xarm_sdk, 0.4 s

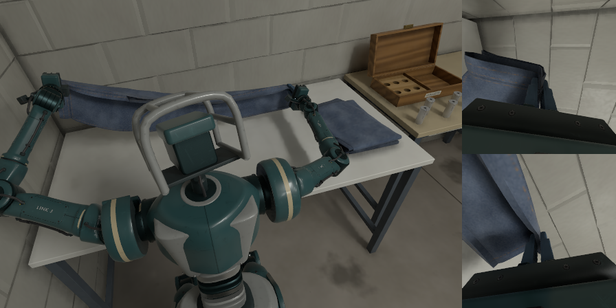R 698 -519 967, 100 8 4, -2 -26 96, 8. L 622 418 1215, 98 11 -17, 19 -22 96, 7. Base. Camera -440 0 1673, 73 -13 -67, -24 -97 -7
right.set_servo_cartesian([698.1, -519.2, 966.6, 87.5, -15.0, 95.0])
right.set_gripper_position(60)
left.set_servo_cartesian([621.8, 418.1, 1214.9, 100.1, -13.9, 94.1])
left.set_gripper_position(57)
base.move(0.0, 0.0, 0.0)

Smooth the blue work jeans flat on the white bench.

right.set_servo_cartesian([695.7, -522.3, 969.5, 87.1, -15.1, 94.5])
right.set_gripper_position(46)
left.set_servo_cartesian([618.4, 420.1, 1219.2, 99.3, -13.9, 94.6])
left.set_gripper_position(43)
base.move(-62.4, 0.0, 0.0)
